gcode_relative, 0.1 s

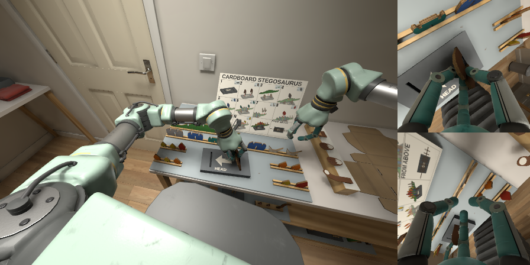R 579 -225 163, 0 0 -100, -99 -14 0, 24, tips 0 -20 147, 17 10 146, -17 10 146. L 442 -15 91, 7 -43 -90, 19 -88 44, 1, tips 0 12 145, 4 -4 145, -6 -4 144. Base. Camera 101 27 585, 62 23 -75, 35 -94 0

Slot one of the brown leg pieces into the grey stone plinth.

T1 G91 G1 X0.0 Y0.0 Z0.0 A0.0 B0.0 C0.0 S24.0
T2 G91 G1 X-0.2 Y0.5 Z-0.2 A0.5 B0.2 C-0.1 S15.7
